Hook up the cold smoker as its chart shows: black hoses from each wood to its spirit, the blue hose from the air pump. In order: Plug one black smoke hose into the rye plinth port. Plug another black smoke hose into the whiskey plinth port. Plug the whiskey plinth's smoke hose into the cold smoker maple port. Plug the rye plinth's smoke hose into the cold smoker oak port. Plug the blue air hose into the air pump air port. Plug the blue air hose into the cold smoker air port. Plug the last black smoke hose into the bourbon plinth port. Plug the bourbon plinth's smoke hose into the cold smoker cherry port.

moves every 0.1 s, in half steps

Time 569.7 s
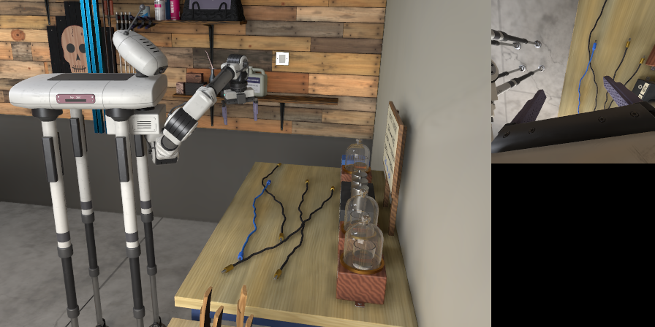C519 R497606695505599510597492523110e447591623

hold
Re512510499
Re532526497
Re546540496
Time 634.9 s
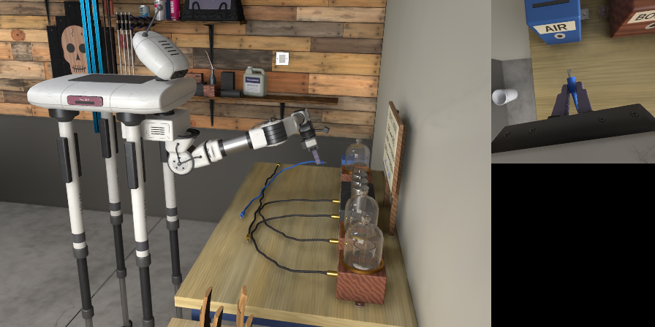C519 R587667751538593497491500400014e528610668

R572522518499530498500
R562522507499518498500
R546518502502508499500
R523510498
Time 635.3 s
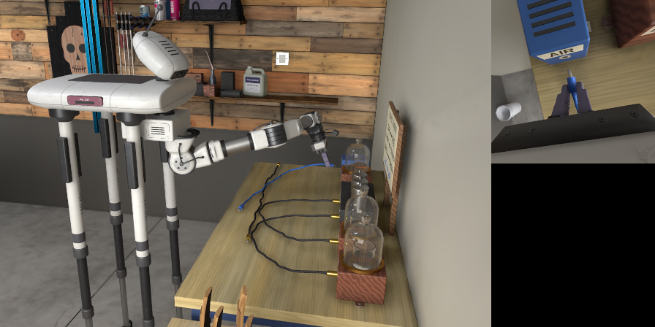C519 R598671753538592492479500402014e529615679

hold
R500500500
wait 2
R504500499498500497500
R510498500497500492500
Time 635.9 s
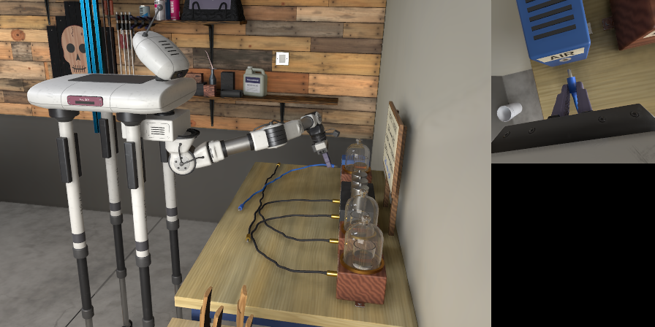C519 R599671753538592492480500402014e529615679

R514498500496500488500
R514498500499500488500
R512500499500500493500
R513500498
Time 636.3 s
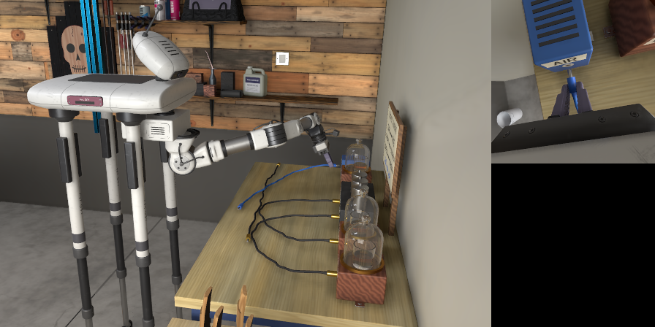C519 R601671753545589491480500402014e529615680

R513500498499500498500
R517500496
R520500493
R525500490499502498500
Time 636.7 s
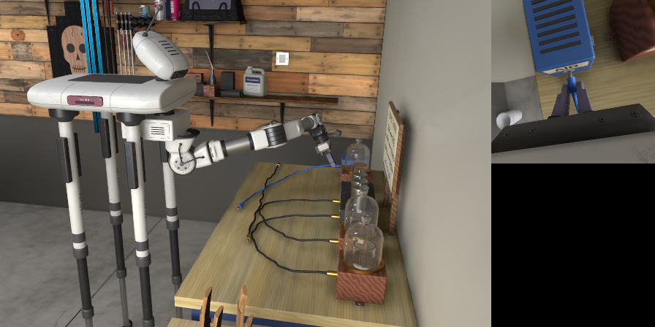C519 R604671752545589491480500402014e529616681

R528500485499502496500
R536502479499504491500
R539500475499504491500
R546502472497504490500
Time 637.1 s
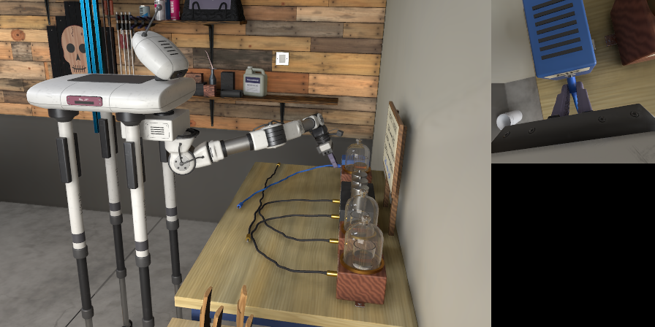C519 R606671752545589491480500402014e529617682

R545502473
hold
hold
R520500486498504494500
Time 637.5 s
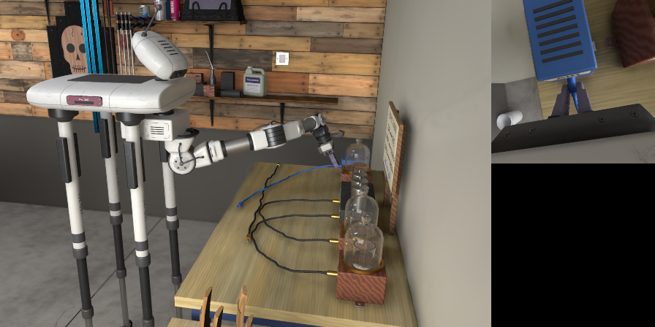C519 R607671752545589491480500402014e529617682

R505498497499502498500
R497498502500500500500
R492498503501500502500
hold
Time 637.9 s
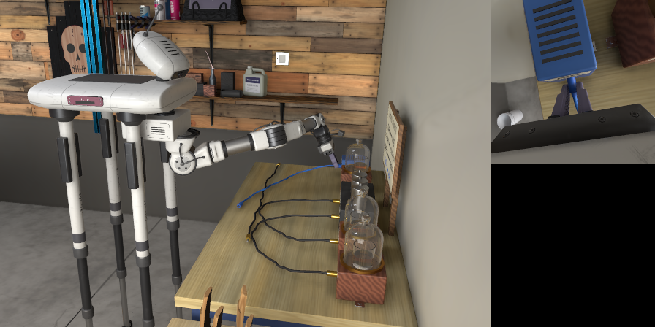C519 R607671752545589491480500402014e529617682

hold
R499498498498500501514
R500498497
R500500497499502498500
hold
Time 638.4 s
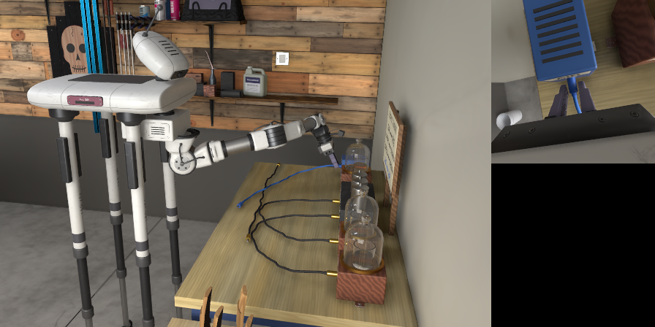C519 R607671751545589491480500402028e529617682

R500500500
hold
hold
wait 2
R493486500
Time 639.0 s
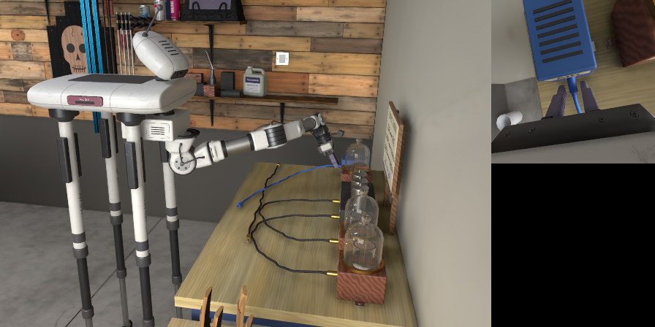C519 R607671751545589490480500402028e529617682

R485472503
R476450505
R472442505
R475446506
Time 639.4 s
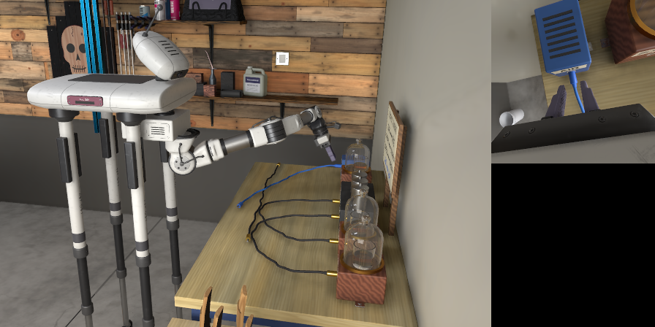C519 R602661752546589491480500402028e528612681

R481462504
R490482503
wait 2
R500500500
hold
B499502500
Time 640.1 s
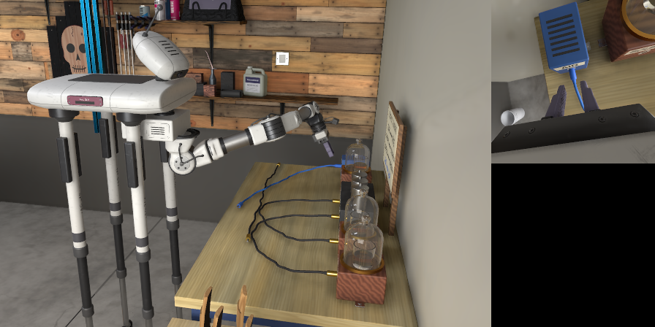C519 R600658753545589490480500402028e527609680

B496508500
B493517500
B489525500
B485533500
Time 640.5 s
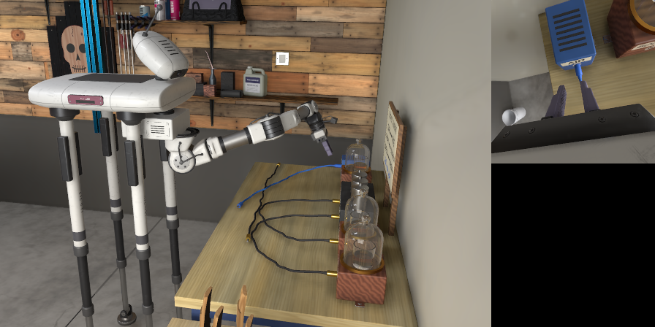C519 R599658759545589491480500402028e526609686

B482538500
B481540500
B482540501
B483538501
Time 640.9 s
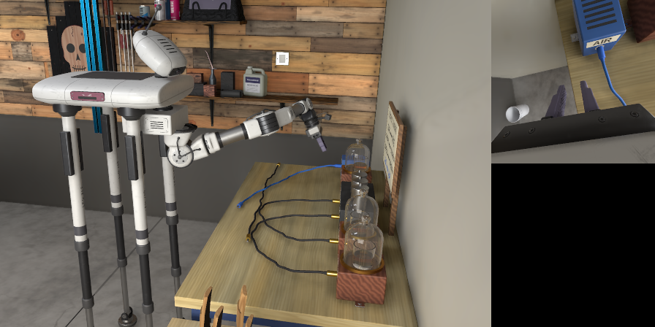C519 R595658776545589490480500402028e522609703

B485534500
B487528500
B491520500
B495510500
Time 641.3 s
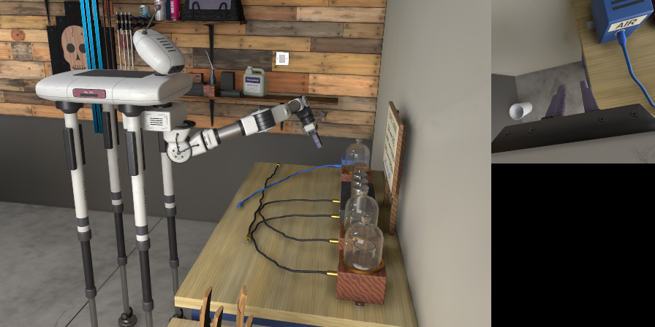C519 R592658789545589490480500402028e519609716

hold
hold
hold
hold
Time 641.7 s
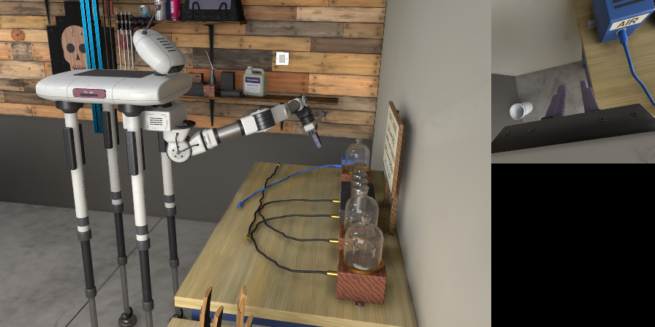C519 R592658789545589490480500402028e519609716

hold
hold
R491500487500500500503
R479500471500502500500
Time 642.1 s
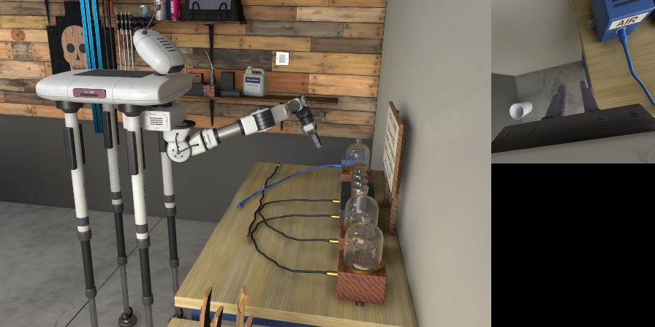C519 R591658788545589490480500402028e519609715

R462500446500508500500
R449502428501516502500e497488421
R439502415501526502503e497498414
R436502408502534503500
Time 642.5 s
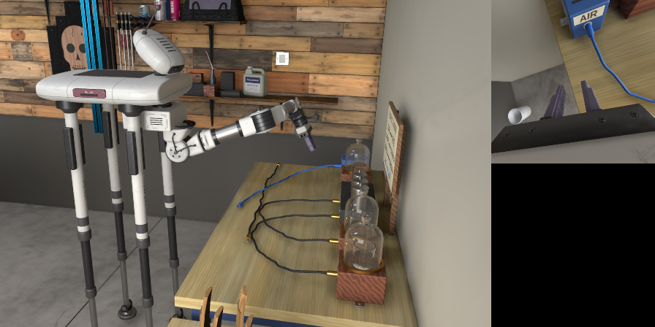C519 R581658773544589485467500405031e518606701

R434502407501538504500
R432500406501540504500
R432502408500540503500
R434502407500542503500
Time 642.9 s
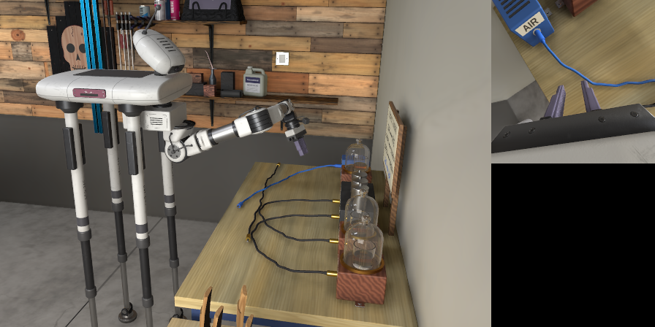C519 R568659755537589475444501417031e514602686

R434502407501542504500
R432502406502542503500
R431502407502540503500
R432502408502540503500
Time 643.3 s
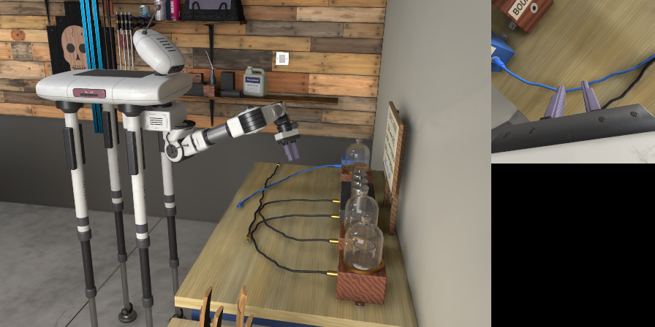C519 R554659736528590467423501436031e508599672

R433504410502542503500
R432504408502542503500
R430502410502542503500
R430500410502540503500
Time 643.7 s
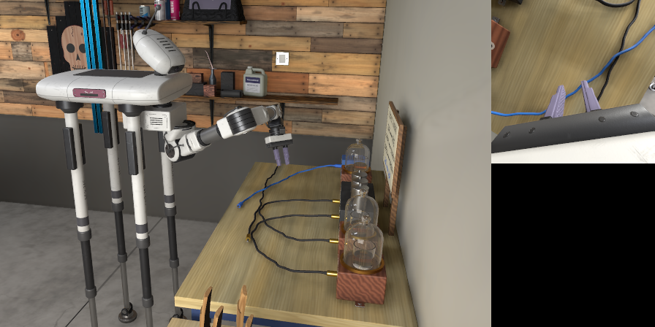C519 R541660718517591463408501460031e498596658

R432502408501540502500e439498433
R432502408501542502500e433498435
R433504410501542502500
R432502411502540503500
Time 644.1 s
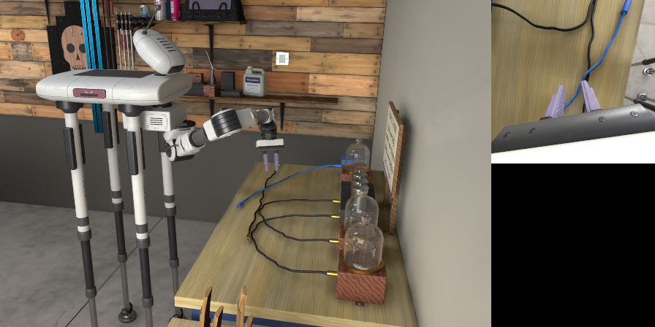C519 R527660700506592461401501487031e484595645

R433502413503540500500
R433502413503540500500
R434502412501540502500
R433504410501540502500e399510452
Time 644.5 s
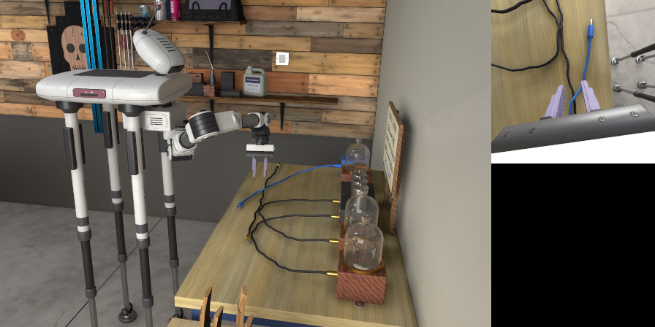C519 R514661683495592462401500514031e466594633

R432508411503538500500e394518455
R434512412503536500500
R441522417500526500500
R452532429500516500500
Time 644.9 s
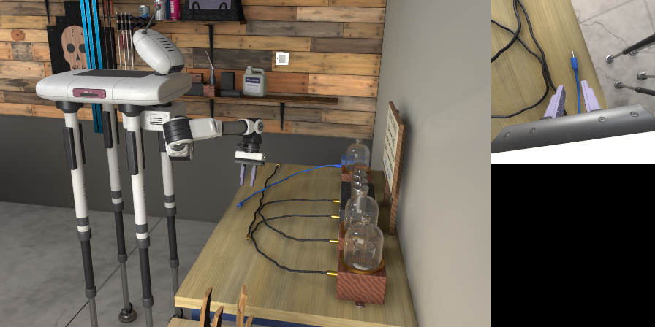C519 R501664666488593465406500535031e444598625

R468536452
R483532473
R495520489498500501500
hold
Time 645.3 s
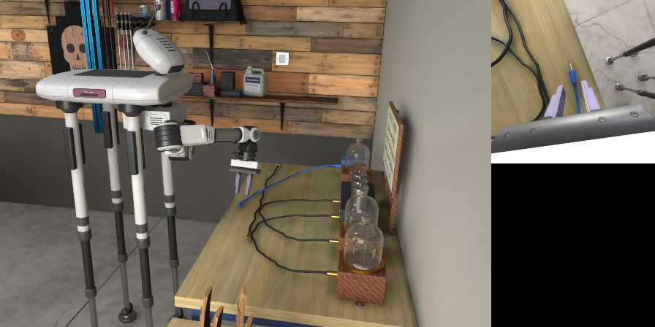C519 R498670660486593466407500537031e436602623

hold
hold
R498510494
R496522488
R494536485500502500500
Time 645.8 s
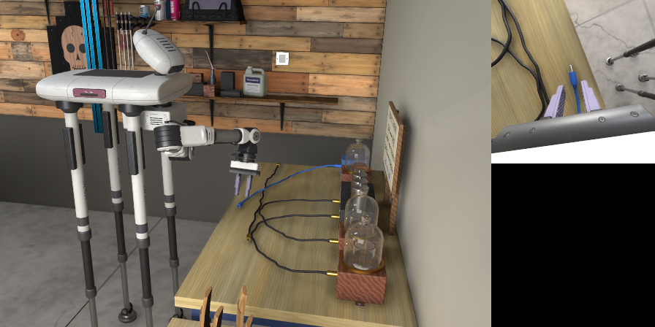C519 R498671659486593465407500537031e436602623

R494544485
R495542489
R497532492e499522491
R499516496
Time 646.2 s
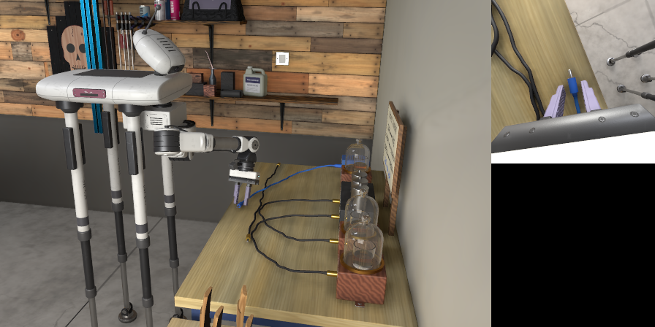C519 R496679657486593466407500537031e435606621

hold
hold
R500504500500500500469
hold
hold
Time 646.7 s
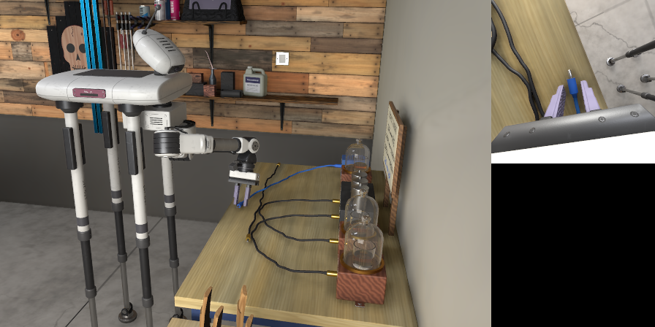C519 R496679657485593466407499537022e435607621

hold
hold
hold
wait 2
R503488498
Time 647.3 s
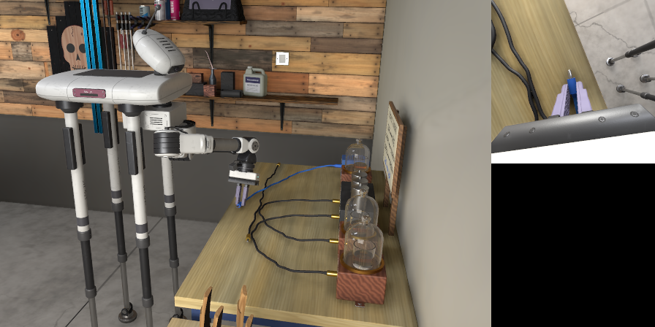C519 R496679657486593466407499537014e435607621

R506468498
R517442500499492498500
R531430502500482500500
R548440505500470500500
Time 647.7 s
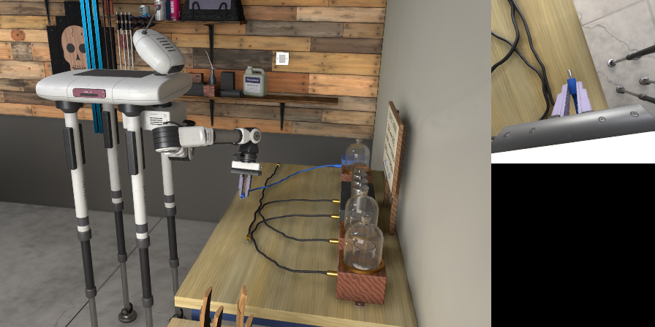C519 R501668657489593465405500530014e435603623

R556460506500462500500
R560478509499458498500
R562486507499458498500
R565494508499460498500
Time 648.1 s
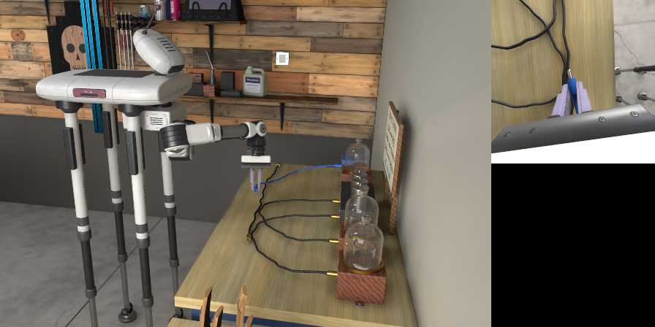C519 R513664659499593463400500502014e441602623

R565498508500460500500
R566502509500460500500e538518498
R565502508499458498500e536520499
R563504509499458498500e534520500
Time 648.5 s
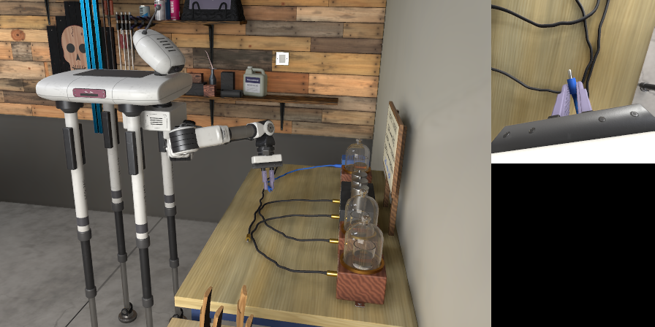C519 R526664660509593464403500474014e449605623

R564502511499458498500
R564502511500460500500
R566502509500460500500
R564504511500460500500
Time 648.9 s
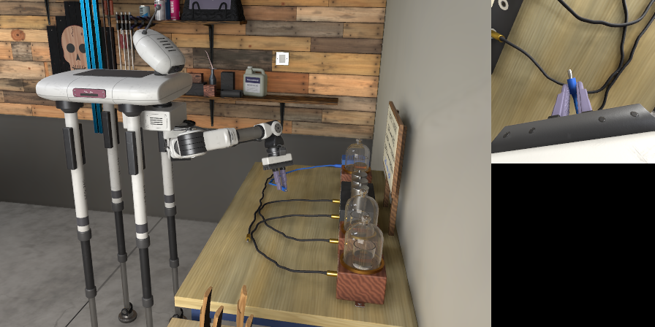C519 R539665662518593468414499448014e456608624

R564502511500458497500
R563502512500458497500
R563502512499458498500
R563504512499460498500
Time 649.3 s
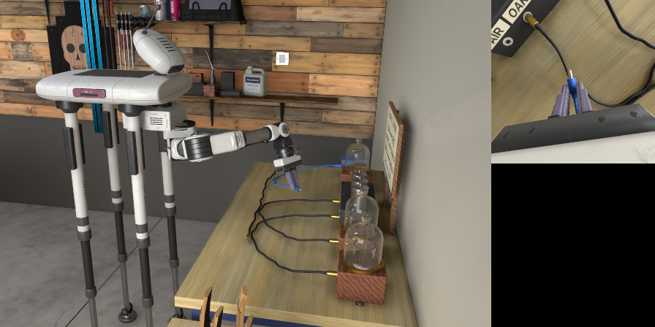C519 R551666665527593475433500426014e462611624

R564502511499460498500
R563504509500460500500
R563506509500458500500
R562508507500458500500
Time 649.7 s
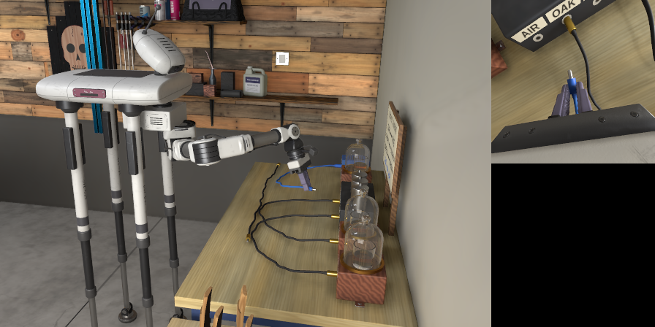C519 R564667667533593484456500410014e468615626

R562508505499460498500
R567514504500464497500
R570518502500470497500
R560520499500482500500
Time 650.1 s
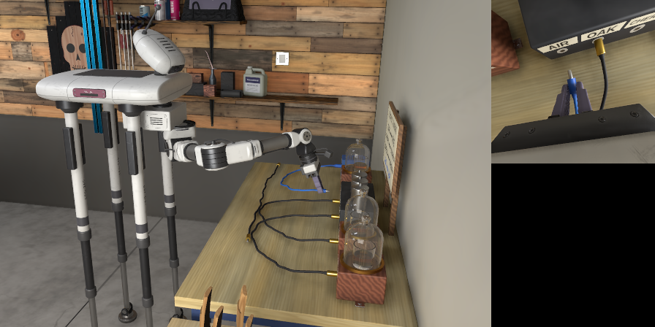C519 R577670667536593492478500402014e475620628

R544516496500492500500
R522510496
hold
hold
hold
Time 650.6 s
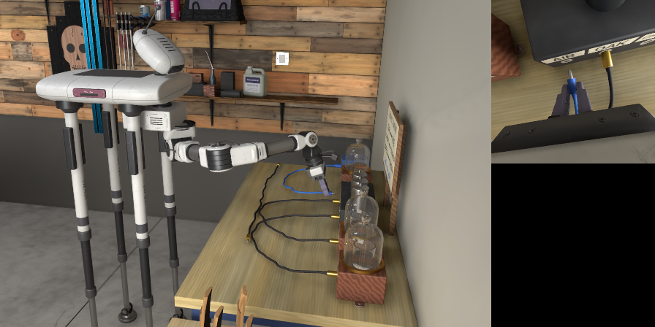C519 R582671667536593493480500402014e479622630

R506500498
R513502498
R519504499
R519502499
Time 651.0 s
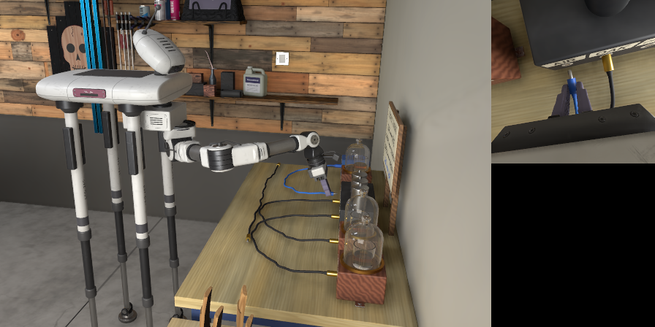C519 R584672667536593493480500402014e481622631

R519500496
R517500496
R517500496499500498500
R521498495
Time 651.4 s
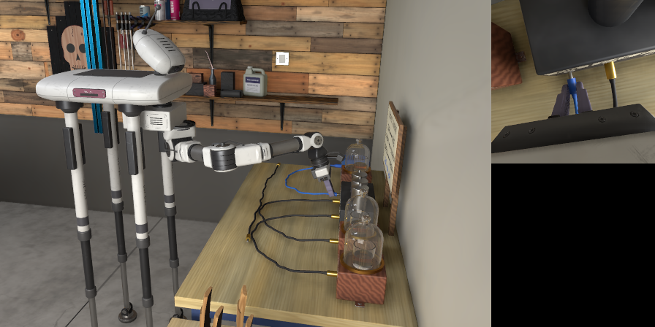C519 R587672666536593493480500402014e483623632

R524496493498500494500
R527496490499500491500
R529496489497500490500
R533496488
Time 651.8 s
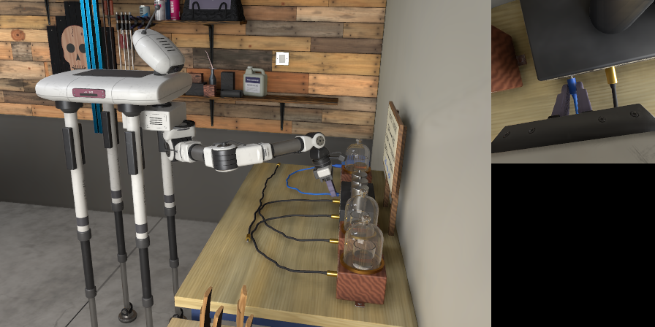C519 R589672666536593493480500402014e484623633

R533496488497502490500
hold
hold
R514496495498500494500
R503496498500500497500
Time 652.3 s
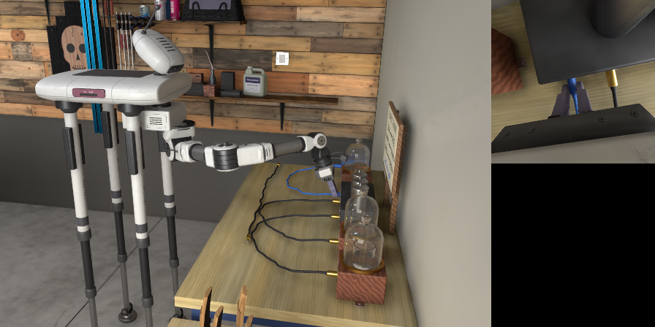C519 R590672666536593493480500402014e485623634

R500496500499500498500
R496498501500500500500
hold
hold
R500498500500500500514
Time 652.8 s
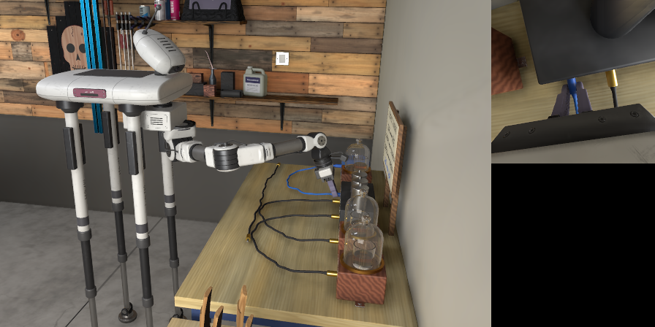C519 R590672666536593493480500402014e485623633

R502498499
R502498499499500498500
hold
hold
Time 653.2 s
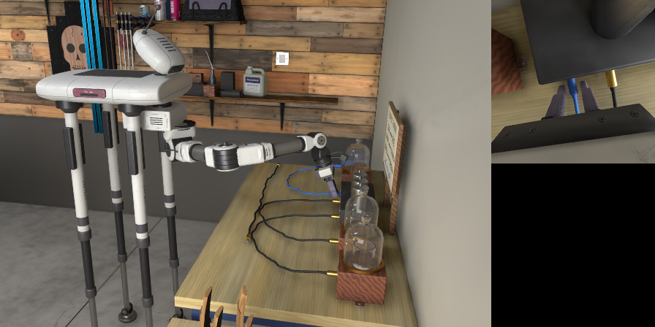C519 R590672665536593492480500402028e485623633

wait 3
R488488504
R473476510
R451462525500496500500
R439460541502490499503
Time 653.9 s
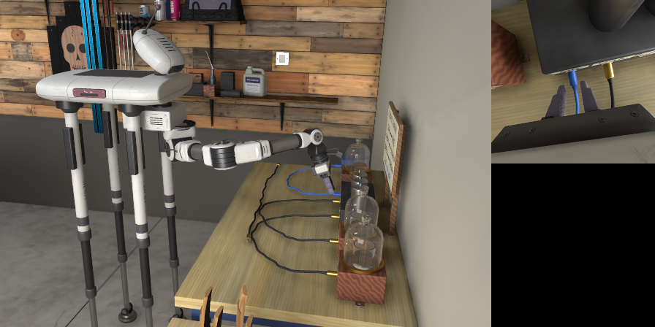C519 R585668668537593493481500402028e482620632

R437462563502478499500
R441472576500468500500e480496490
R450484585499462498500
R460492588500460497500
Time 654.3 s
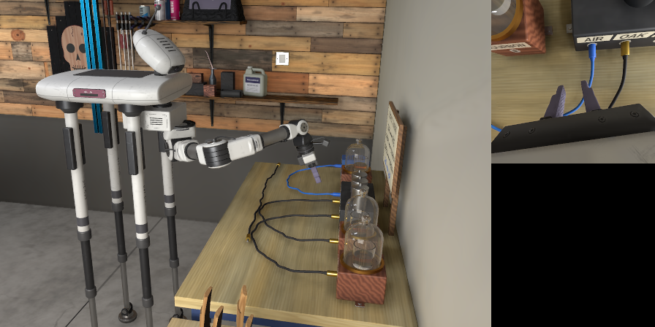C519 R573662681538592500500500400031e477619629

R464496590500458497500
R466498590502458499500
R466500590500458500500
R466500590502460499500
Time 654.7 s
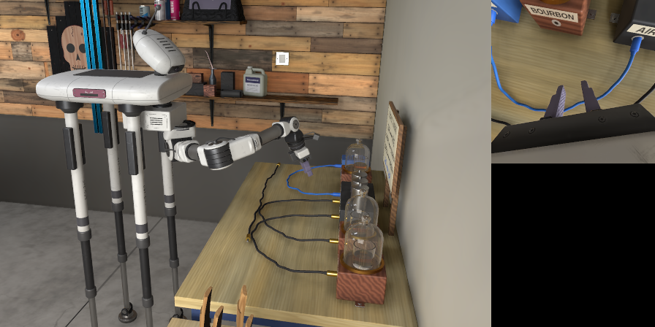C519 R566662699538592511528500404031e479620630

R465500589500460497500
R465500589500460497500
R465500589502460499500
R464500590502460499500
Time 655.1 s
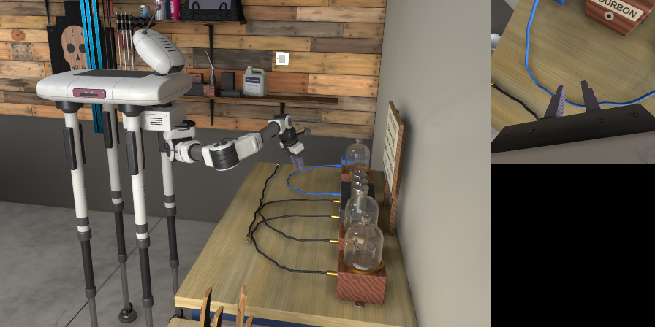C519 R559661717535591522554500416031e484621633

R465500589502460499500
R464500590502458499500
R464500590502458499500
R462500588503460498500
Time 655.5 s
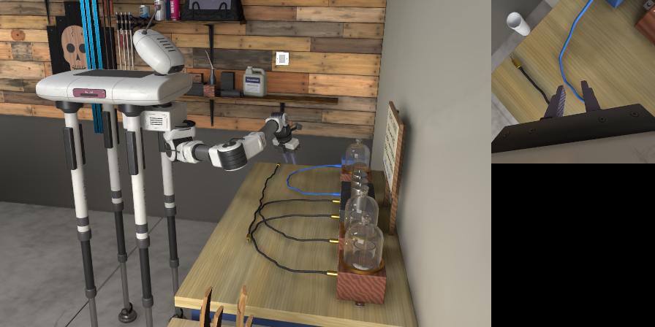C519 R552662735528591531575500434031e491623638

R462500588503460498500
R464500587502460499500
R465504589502460499500
R466508590503460500500
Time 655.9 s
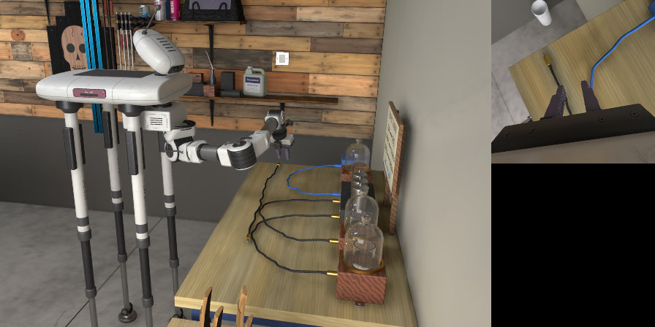C519 R544662753519590539590500457031e500625646

R470520588503468500500e547524552
R473530583502476499500
R485534562502488499500
R497530537
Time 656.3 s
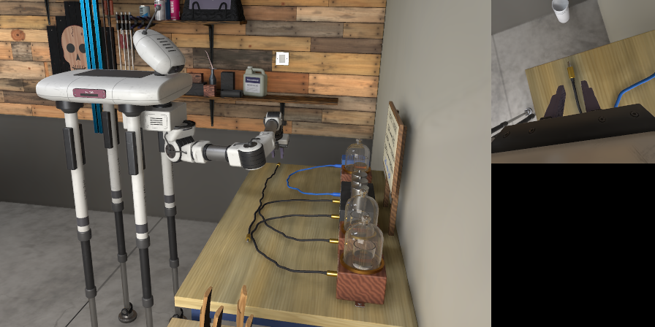C519 R539667769512590543597500474031e508628656

R502518513
R501508504500500500500
hold
hold
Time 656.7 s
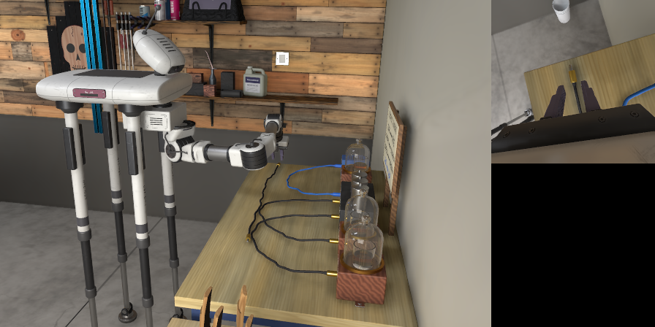C519 R539669770512590543597500474031e509629658

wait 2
R502508506
R505520514
R506536523
R506546523
